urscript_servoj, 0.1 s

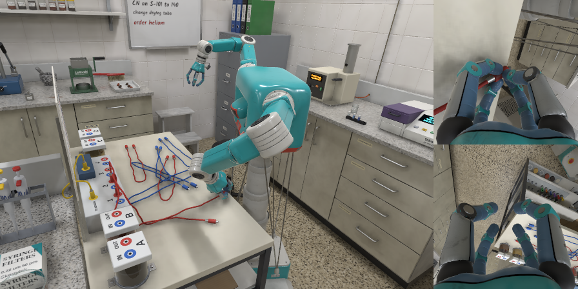R joints 74 120 -63 131 106 -73 -57, 329 -444 244, 29 0 -96, 1 100 0, 34, tips 0 -24 124, 24 0 123, 0 24 123, -24 0 123. L joints 66 88 -100 120 -56 62 -71, 222 324 19, -48 -43 -76, 6 -89 46, 4, tips 0 3 119, 15 0 120, 0 -14 120, -6 0 121. Torso joints 504. Base. Camera 366 1202 649, -10 -89 -44, -99 10 4
servoj([1.2914, 2.0895, -1.0949, 2.2904, 1.8473, -1.2675, -1.0010]) # right
rq_move(187) # right
set_thumb([0.000, -0.024, 0.124]) # right
set_index([0.024, 0.000, 0.123]) # right
set_middle([0.000, 0.024, 0.123]) # right
set_ring([-0.024, 0.000, 0.123]) # right
servoj([1.1576, 1.5359, -1.7487, 2.0974, -0.9769, 1.0790, -1.2403]) # left
rq_move(247) # left
set_thumb([0.000, 0.003, 0.119]) # left
set_index([0.015, 0.000, 0.120]) # left
set_middle([0.000, -0.014, 0.120]) # left
set_ring([-0.006, 0.000, 0.121]) # left
set_torso([0.504])
set_base([0.000, 0.000, 0.0000])

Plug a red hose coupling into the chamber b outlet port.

servoj([1.2925, 2.0888, -1.0933, 2.2900, 1.8481, -1.2698, -1.0001]) # right
rq_move(186) # right
set_index([0.024, 0.000, 0.124]) # right
set_ring([-0.024, 0.000, 0.124]) # right
servoj([1.1669, 1.5497, -1.7442, 2.1129, -0.9845, 1.0823, -1.2250]) # left
rq_move(255) # left
set_thumb([0.000, -0.025, 0.091]) # left
set_index([-0.025, 0.000, 0.079]) # left
set_middle([0.000, 0.025, 0.079]) # left
set_ring([0.033, 0.000, 0.071]) # left
set_base([0.000, 0.000, -0.0003])
